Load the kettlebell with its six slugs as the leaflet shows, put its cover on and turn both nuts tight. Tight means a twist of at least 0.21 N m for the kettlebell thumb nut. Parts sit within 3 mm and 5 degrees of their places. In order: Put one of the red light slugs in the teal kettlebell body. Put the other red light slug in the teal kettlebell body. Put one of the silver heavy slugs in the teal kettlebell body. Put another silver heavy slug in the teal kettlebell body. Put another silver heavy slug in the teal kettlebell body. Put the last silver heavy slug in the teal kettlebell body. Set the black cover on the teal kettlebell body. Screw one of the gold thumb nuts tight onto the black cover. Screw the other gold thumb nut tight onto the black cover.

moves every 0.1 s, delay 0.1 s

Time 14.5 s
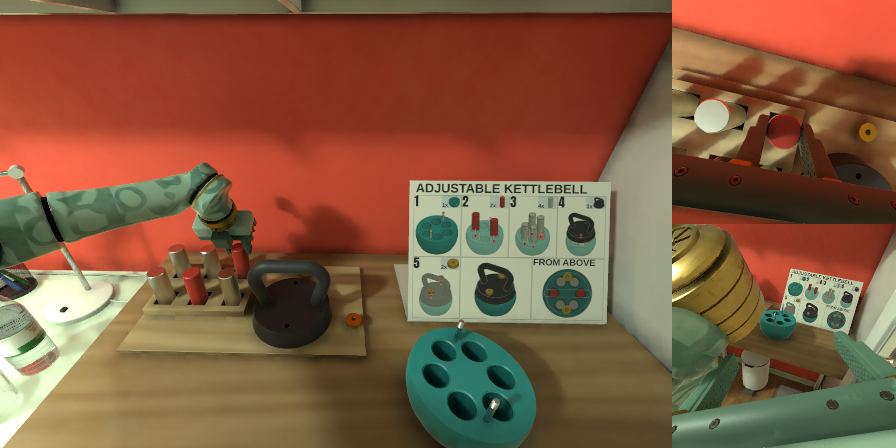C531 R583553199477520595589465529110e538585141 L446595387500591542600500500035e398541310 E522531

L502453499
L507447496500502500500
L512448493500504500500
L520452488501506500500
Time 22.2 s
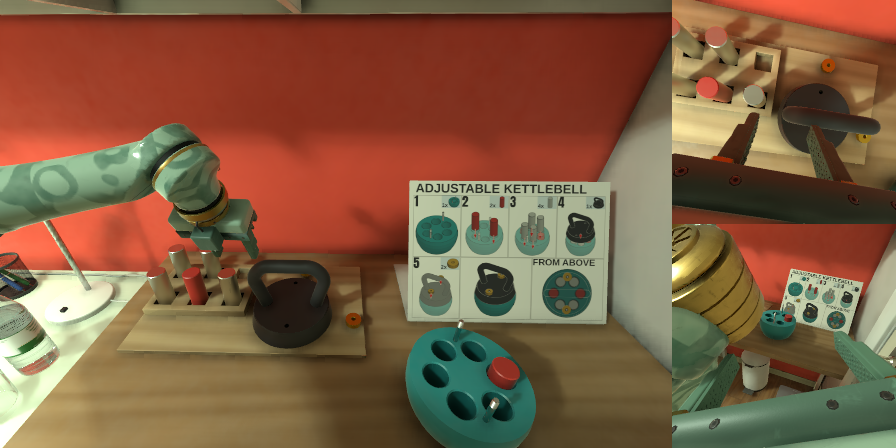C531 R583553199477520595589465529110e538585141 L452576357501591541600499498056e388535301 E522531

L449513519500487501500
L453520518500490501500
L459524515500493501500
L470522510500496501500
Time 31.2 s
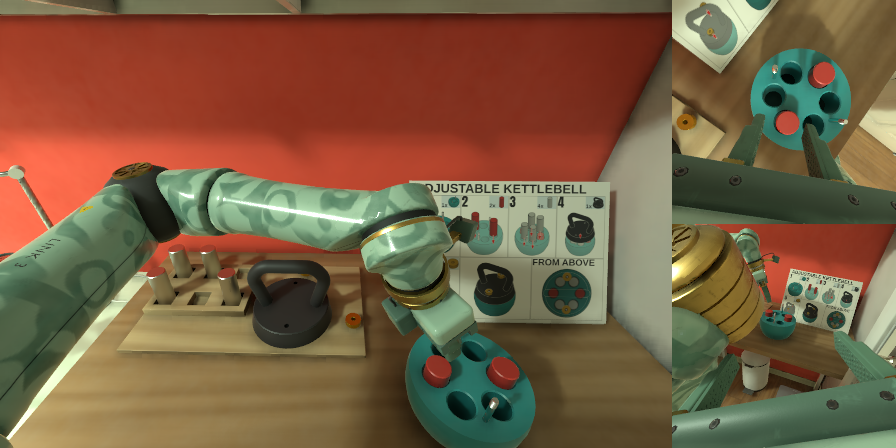C531 R583553199477520595589465529110e537585141 L534579317538591517543499410044e441533326 E522531

L453494526500490501500
L451500527499489501500
L451501528499489501500
L451501527500489501500
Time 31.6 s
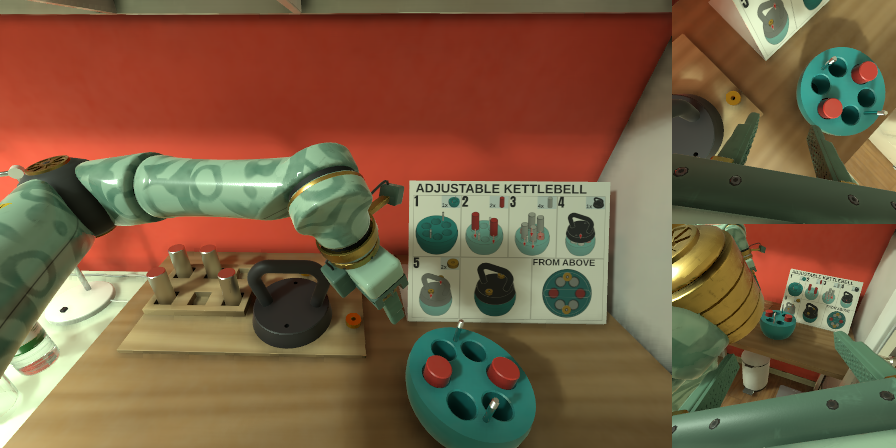C531 R583553199477520595589465529110e538585141 L511576330535591523558499419056e421534322 E522531

L451500527501489501500
L451500527500489501500
L451500527500489501500
L451500527500489501500
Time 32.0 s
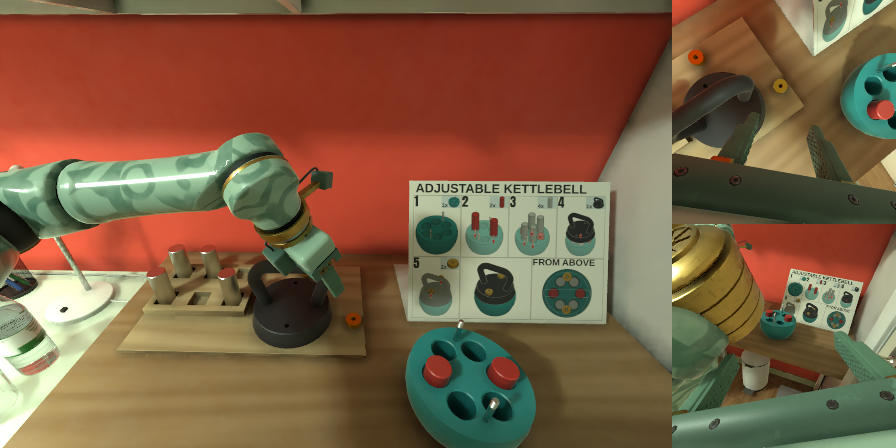C531 R583553199477520595589465529110e538585141 L493576340530591528569499428056e403536314 E522531

L451500527500489501500e469502478
L451501527500489500500e473501478
L452502527500489501500
L453507526500490501500
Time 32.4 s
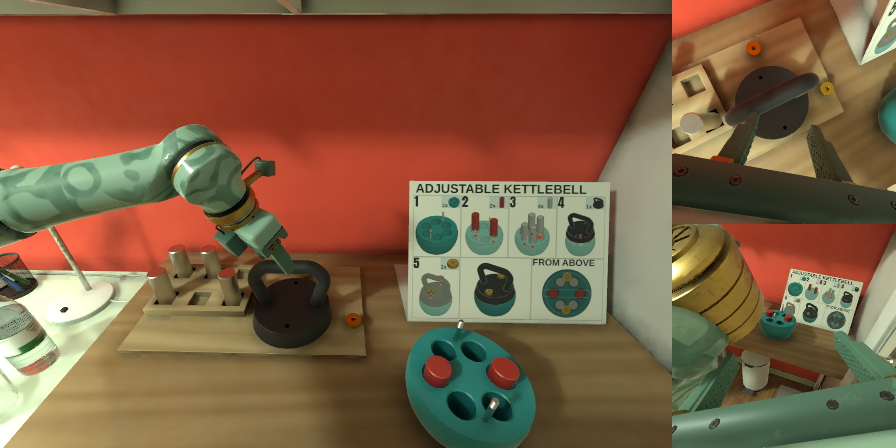C531 R583553199477520595589465529110e538585141 L472576352525591532580499440056e391537304 E522531

L454512525500492501500
L457519523500494501500
L463523520501496500500
L473522515501498500500
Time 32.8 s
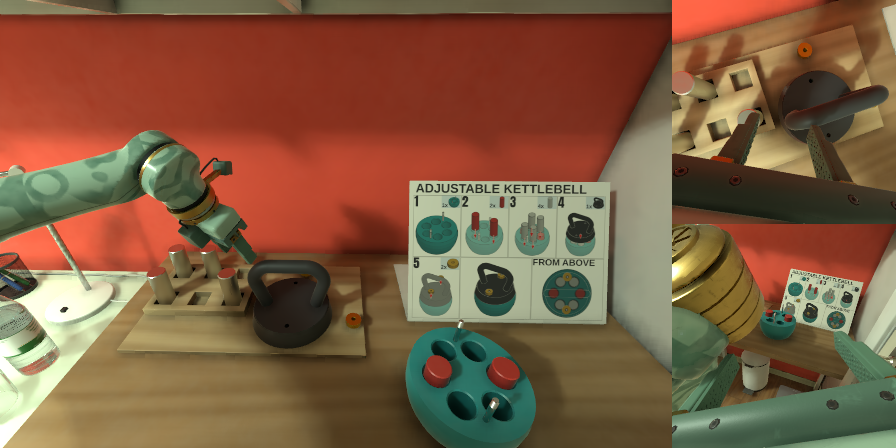C531 R583553199477520595589465529110e538585141 L453583362521592534586499449056e384540297 E522531

L483516509
L493508504
L498502501
hold
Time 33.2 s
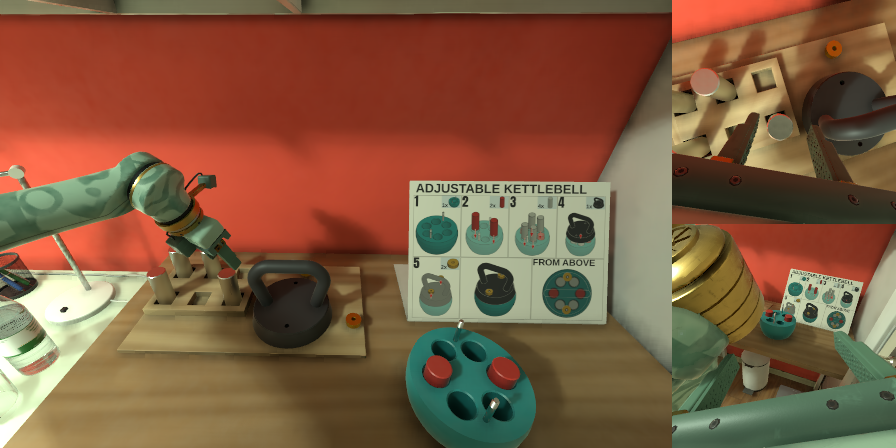C531 R583553199477520595589465529110e538585141 L446589366521591535586500449056e383541296 E522531

hold
L501507500500499500497
L501514500500499500497
L501518500
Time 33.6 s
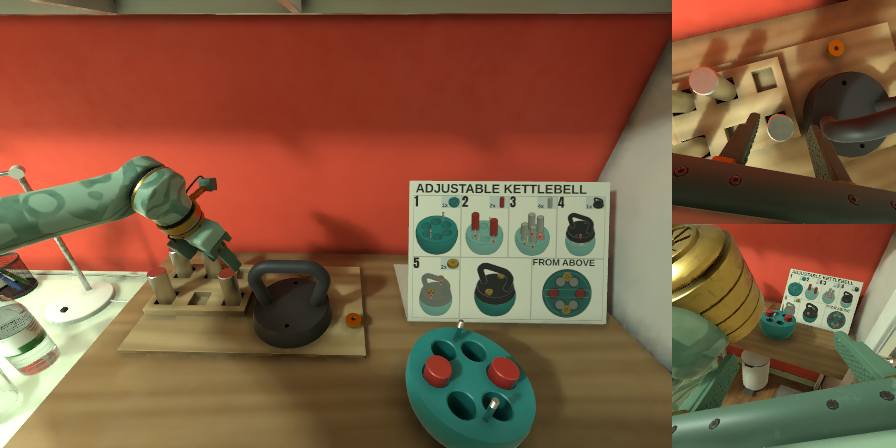C531 R583553199477520595589465529110e537585141 L446593366520591535587500450053e383542296 E522531

L500518500
L500517499
L500513499
L500507500
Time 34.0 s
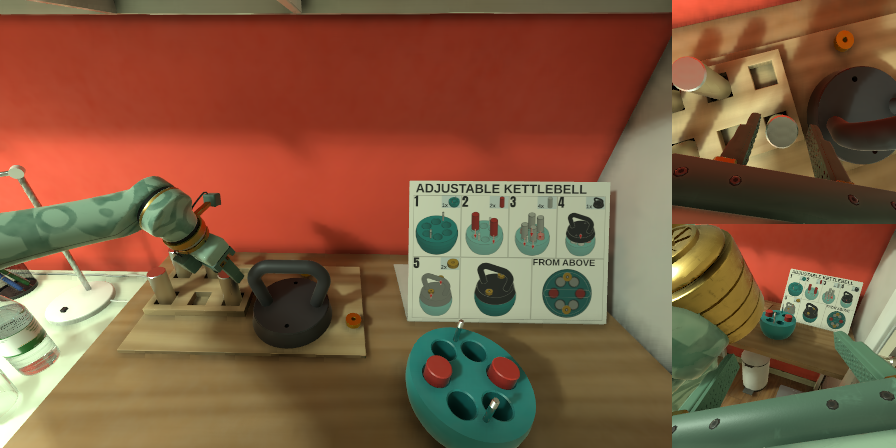C531 R583553199477520595589465529110e538585141 L446599366521591535587500450053e383544296 E522531

hold
hold
L500499499500500501476
hold
